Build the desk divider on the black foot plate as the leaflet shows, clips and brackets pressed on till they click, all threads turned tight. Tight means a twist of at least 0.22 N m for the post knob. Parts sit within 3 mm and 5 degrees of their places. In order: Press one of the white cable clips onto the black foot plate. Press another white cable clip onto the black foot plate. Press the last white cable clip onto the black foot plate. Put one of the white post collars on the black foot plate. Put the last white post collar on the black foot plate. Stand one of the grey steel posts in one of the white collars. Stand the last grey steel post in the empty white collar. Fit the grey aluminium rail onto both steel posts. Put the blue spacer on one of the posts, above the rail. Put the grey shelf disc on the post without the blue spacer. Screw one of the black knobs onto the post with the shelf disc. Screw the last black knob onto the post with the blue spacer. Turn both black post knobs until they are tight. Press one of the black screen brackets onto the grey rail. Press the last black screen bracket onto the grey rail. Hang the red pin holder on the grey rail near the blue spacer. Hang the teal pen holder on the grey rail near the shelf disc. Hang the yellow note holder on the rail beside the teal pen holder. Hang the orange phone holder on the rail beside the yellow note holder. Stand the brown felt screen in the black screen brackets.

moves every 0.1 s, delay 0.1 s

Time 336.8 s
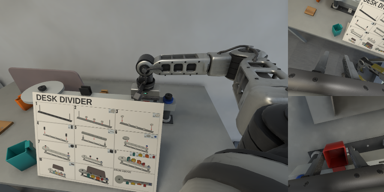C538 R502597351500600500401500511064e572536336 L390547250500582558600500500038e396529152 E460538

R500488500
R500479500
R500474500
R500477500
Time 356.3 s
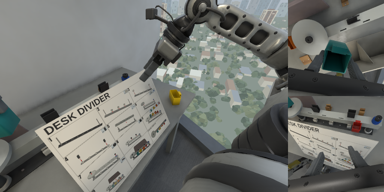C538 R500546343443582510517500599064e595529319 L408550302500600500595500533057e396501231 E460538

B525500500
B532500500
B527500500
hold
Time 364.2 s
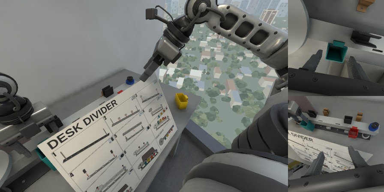C538 R500546343443582510517500599064e595529319 L423586304499600501561500580071e397512239 E460538

hold
hold
R503500503500503499500
R507500507499507499500
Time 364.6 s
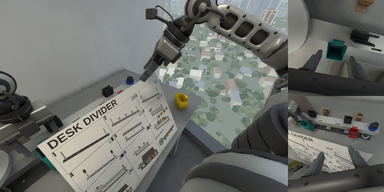C538 R500546343444582510518500598064e595529319 L423586304499600501561500580071e397512239 E460538

R512500512499512498500
R516501516498516497540
R517501517498518496540
R518501517498518496538
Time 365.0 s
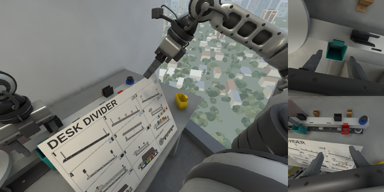C538 R506547349449584519537502593085e596529318 L423586304499600501561500580071e397512239 E460538

R518501517498518496500
R518500518498518497500
R518500517498518497500
R518501517498518497500
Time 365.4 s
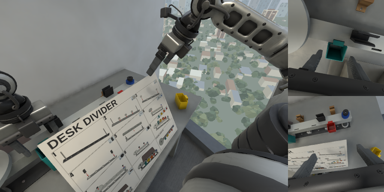C538 R513547356460587528560502580107e597529318 L423586304499600501561500580071e397512239 E460538

R518501517498518497500
R518501516497518497500
R518500516497518497500
R518500516497518497500
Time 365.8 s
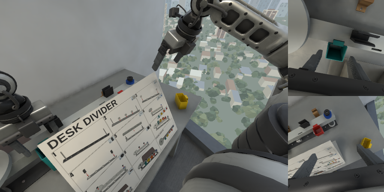C538 R521547363472590534580502560107e596529318 L423586304499600501561500580071e397512239 E460538

R518501516497518498500
R518501515497518498500
R517502515497518498500
R516504514496518499500
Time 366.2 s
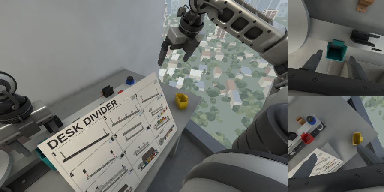C538 R529547370485592535593501536107e594529320 L423586304499600501561500580071e397512239 E460538

R516507512496518499500
R515509511496518499500
R513510511497518499500
R512512510497518500500
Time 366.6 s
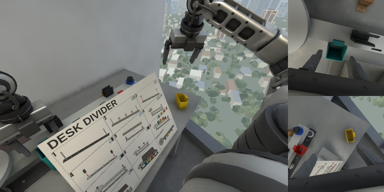C538 R536551376495595532600502510107e593529321 L423586304499600501561500580071e397512239 E460538

R511515508496518500500
R510517507496518500500
R508519506496518501500
R508520506497518501500
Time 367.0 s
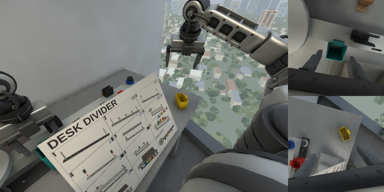C538 R540557379503596527598502482107e592530322 L423586304499600501561500580071e397512239 E460538

R508520506497518501500
R508520506496518501500
R507521505496518502500
R507521505497518502500
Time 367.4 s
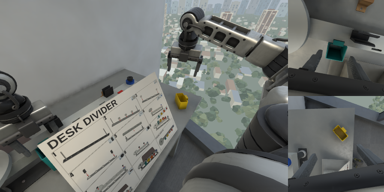C538 R544566382508598520590502456107e591530323 L423586304499600501561500580071e397512239 E460538

R507520505497518502500
R507520506497518502500
R507520506497518502500
R507520506498518503500
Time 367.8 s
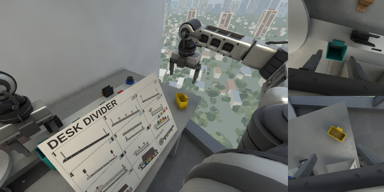C538 R547575384509599513574502433107e590531324 L423586304499600501561500580071e397512239 E460538

R507520505498518503500
R507520505498518503500
R506520506498518503500
R506520506498518503500
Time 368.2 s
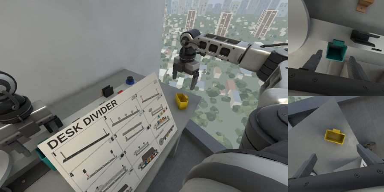C538 R550584386508599507553502415107e589533325 L423586304499600501561500580071e397512239 E460538

R506520506498518504500
R507520506498518504500
R507520506498517503500e497500503
R506519506499517503500
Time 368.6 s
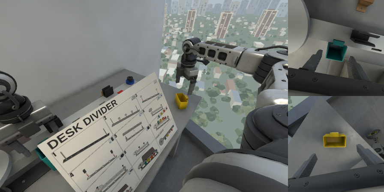C538 R553593389503600502528501404107e588534326 L423586304499600501561500580071e397512239 E460538

R504515505499513503500
R503510503499509502500
R501504502
R501501500500501500500
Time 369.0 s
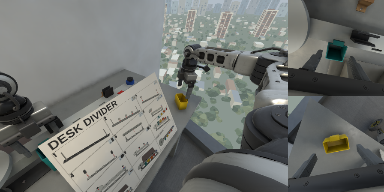C538 R554599391500600500511500401107e587535327 L423587304499600501561500580071e397512239 E460538

hold
R500500500
R500501500
R500504500
R500509499
R500516499
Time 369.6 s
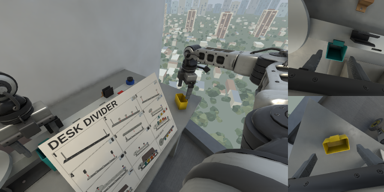C538 R555600391500600500510500401107e586535327 L423586304499600501561500580071e397512239 E460538

R500521499
R500522499
R500519499
R500516500
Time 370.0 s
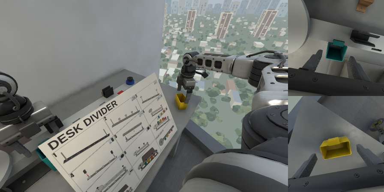C538 R555608390500600500511500401107e586537327 L423586304499600501561500580071e397512239 E460538

R500515500
R500513500
R500510500
R500506500
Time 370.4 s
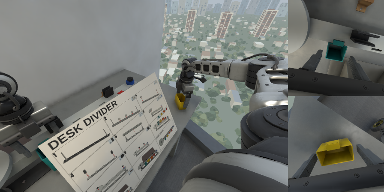C538 R555615390500600500511500401107e584539328 L423586304499600501561500580071e397512239 E460538

hold
hold
hold
R500499500500501500474
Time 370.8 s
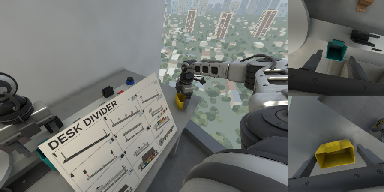C538 R555616390500600500511500401107e584539328 L423586304499600501561500580071e397512239 E460538

hold
R500500500500500500500
R500500500
R500497500
R500493500500500500496
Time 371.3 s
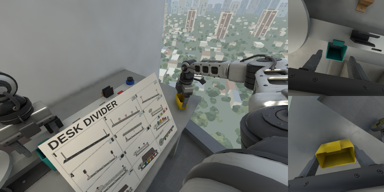C538 R555616390500600500510500400085e584539328 L423586304499600501561500580071e397512239 E460538

R500487500
R500480500
R500479500
R500484500
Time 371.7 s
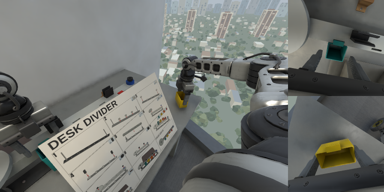C538 R555611390500600500510500401085e585538328 L423586304499600501561500580071e397512239 E460538

R500491500
R500496500
hold
hold
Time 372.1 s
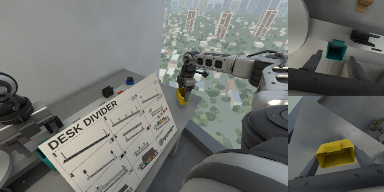C538 R555606390500600500510500400085e586537327 L423586304499600501561500580071e397512239 E460538

hold
hold
hold
R500501500
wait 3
R497495499500498500500 L497497497501501501500
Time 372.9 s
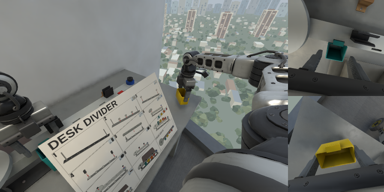C538 R555606390500600500510500401085e586537327 L423586304499600501561500580071e397512239 E460538

R493490498500496500500 L493493494502503502500
R487481498500492500500 L487487488505505503500
R482473498500488500500 L482481483507508505500
R476465496500485500500 L477475477509510507500
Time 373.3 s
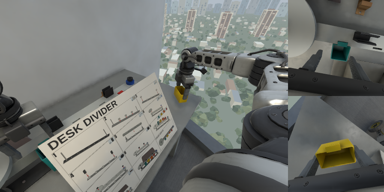C538 R551601390500600500519500402085e586536327 L419582300496600506565498576071e395510235 E460538

R472460495500483500500 L473471473510512508500
R470457495500481500500 L472470472511513508500
R469457496500481500500 L472470472511512508500
R469457496500481500500e483489511 L472469473510512508500e493498441
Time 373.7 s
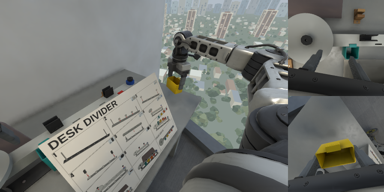C538 R538583388500600500544500410085e583535330 L408570289487596524578496562071e388505214 E460538

R470457495500481500500 L472469473510512508500e497503441
R470456495500482500500 L472469472511512508500e499511440
R470458495499482500500 L473470473511512508500e502516442
R470458496500481500500 L476474476509511507500
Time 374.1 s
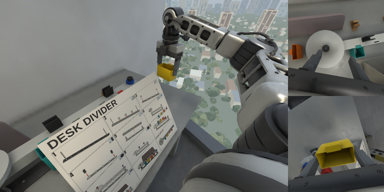C538 R525564386500600500567500426085e574529335 L396556277481589542588497546071e386506188 E460538

R470459496500481500500e471481510 L481478480507509506500
R468461494500481500500e472474507 L487484486505506505500
R467464492500481500500e473470504 L492491492503504503500
R465470489500482500500e476470500 L496496497
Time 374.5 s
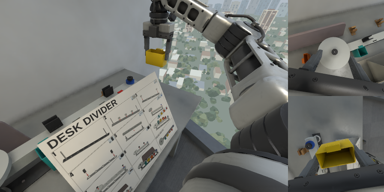C538 R512546383500600500586500448085e562521339 L388547269480582553594500535071e388513171 E460538

R463477486500482500500e477471498
R460483483500481500500e477474496
R459488481500481501500e476479497 L500500500
R457495478500482501500e476488498
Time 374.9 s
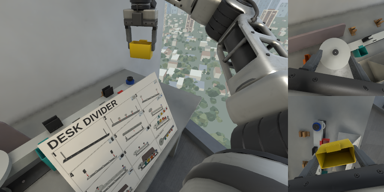C538 R495537377501600500597499474085e551508338 L388547269480582554594500534071e389514169 E460538

R456500475500482500500
R458506473500481500500
R460511473500481500500
R464516473500481500500
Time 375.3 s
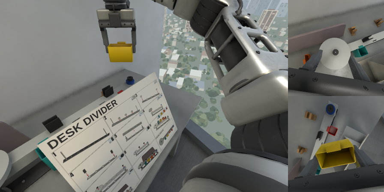C538 R477537366501600500600499502085e540505338 L388546269480582553594500534071e389514169 E460538

R466520472500481501500
R470526471500482501500
R472530471500482500500
R474533471500481500500
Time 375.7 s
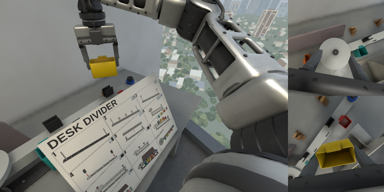C538 R463547354500600501595500530085e532508338 L388546269480582553594500534071e389514169 E460538

R474535470499481500500
R475535470499481500500
R475535470500481500500
R475534470500482501500e478512497
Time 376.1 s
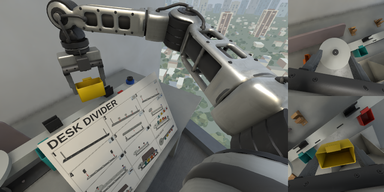C538 R451562341501600500583499556085e524513339 L388546269480582553594500534071e389514169 E460538

R475534471500482501500e477511495
R478530475500484500500
R482525479500487500500
R488516485500491501500
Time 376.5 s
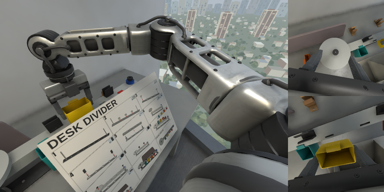C538 R441576329501600500566499575085e514519337 L388546269480582553594500534071e389514169 E460538

R493510491500494501500
R497505496
hold
hold
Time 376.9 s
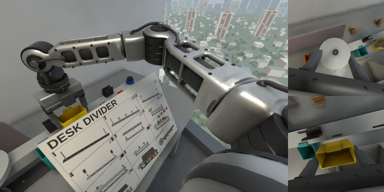C538 R439580325500600500560500580085e510521335 L388546269480582554594500534071e389514169 E460538

hold
R500499500
hold
R500498500
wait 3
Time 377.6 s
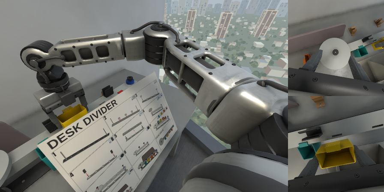C538 R439580325500600500560500580085e510521335 L388546269480582554594500534071e389514169 E460538

R503502502500500499500
R505503503
R506503503
R506503502
R504505502
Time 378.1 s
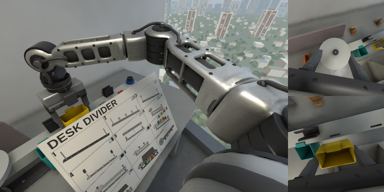C538 R440581326500600500560499580085e511522336 L388546269480582553594500534071e389514169 E460538

R501508501
R500512500
R500515499
R500513500
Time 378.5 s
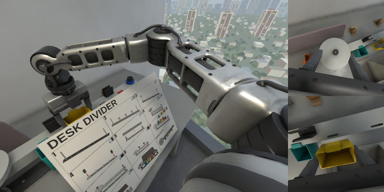C538 R441584327501600501560499580085e512523337 L388546269480582554594500534071e389514169 E460538

R500509500
hold
hold
R500500500
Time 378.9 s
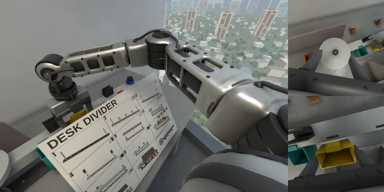C538 R441588327501600500560499580085e512525337 L388546269480582553594500534071e389514169 E460538

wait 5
R500500500
hold
hold
R498502502
R496505503499500500500
R496507503
R496508503
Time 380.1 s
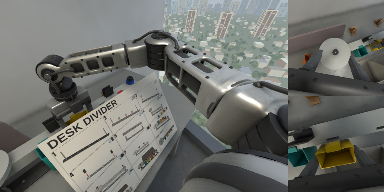C538 R440590328501600500560500580085e511526337 L388546269480582554594500534071e389514169 E460538

R498509502
R499509500
R500507500
R500506500
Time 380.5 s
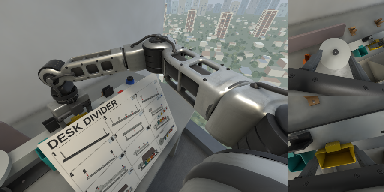C538 R440593328501600500560500580085e510528336 L388546269480582553594500534071e389514169 E460538

hold
R500501500
hold
hold
R500503500
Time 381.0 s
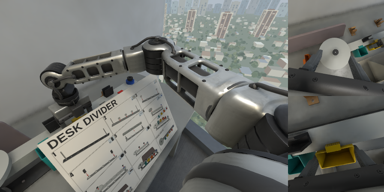C538 R439595328500600500560500580085e510529336 L388546269480582554594500534071e389514169 E460538

R500506500
R500507500
R500507500
hold
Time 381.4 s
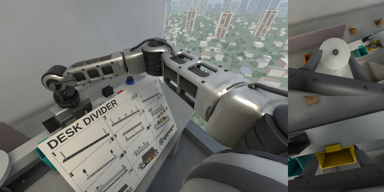C538 R439597328500600500560500580085e510530336 L388546269480582554594500534071e389514169 E460538

hold
hold
R500502500
R500501500500500500514
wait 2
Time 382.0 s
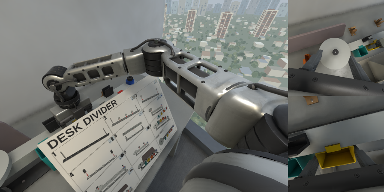C538 R439598328500600500560500580085e510530336 L388546269480582554594500534071e389514169 E460538

hold
R500499500
R500494500
R500488500
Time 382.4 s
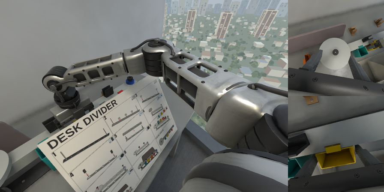C538 R439597328500600500560500580099e510530336 L388546269480582553594500534071e389514169 E460538

R500480500
R500474500
R500476501
R500484500
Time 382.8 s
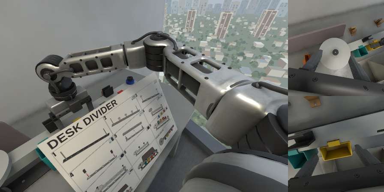C538 R439588328500600500560500580099e511527336 L388546269480582554594500534071e389514169 E460538

R500493500
R500498500
hold
hold
E508498
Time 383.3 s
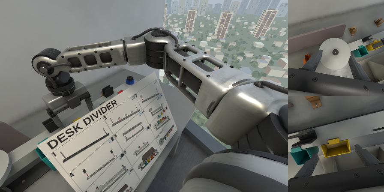C538 R439585329500600500560500580099e511525336 L388546269480582554594500534071e389514169 E460538

E530492
E563483
E596475
E619469
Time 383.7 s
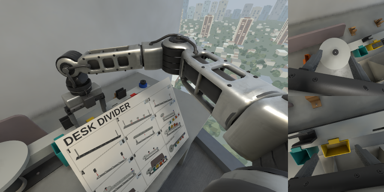C536 R455586336500600500572500569099e527525333 L395547286489582556598500519071e380515187 E469536

E626467
E615470
E589477
E553486
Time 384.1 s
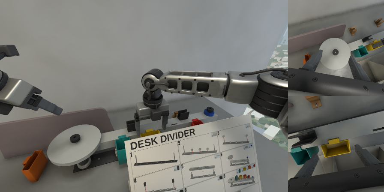C528 R514589343500600500597500525099e574528305 L436550329518582554595500468071e375517250 E498528

hold
hold
hold
hold
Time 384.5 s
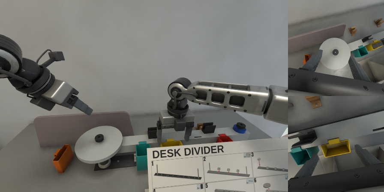C526 R528590340500600500599500512099e583529294 L450551336525582551590500456071e378518266 E506526

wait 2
L495500500500499500500
L489501501499498500500
L480502502499496500500
L471504502498494501460
